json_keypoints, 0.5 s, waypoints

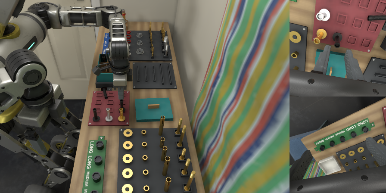R 342 -307 270, 0 0 -100, 0 100 0, 110. L 440 14 110, -1 0 -100, -21 98 0, 30. Base. Camera 619 -617 777, -9 68 -72, 99 17 4
{"right": {"points": [341.6, -307.0, 390.2, 341.6, -372.0, 270.2, 341.6, -242.0, 270.2]}, "left": {"points": [440.6, 13.7, 229.9, 434.6, 38.2, 109.9, 445.1, -10.5, 109.8]}, "base": [0.0, 0.0, 0.000]}

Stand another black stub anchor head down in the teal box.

{"right": {"points": [341.6, -306.5, 390.3, 341.5, -371.5, 270.3, 341.6, -241.5, 270.3]}, "left": {"points": [441.3, 13.3, 219.1, 434.9, 39.2, 99.2, 446.1, -12.4, 99.0]}, "base": [-0.2, 0.0, 0.000]}
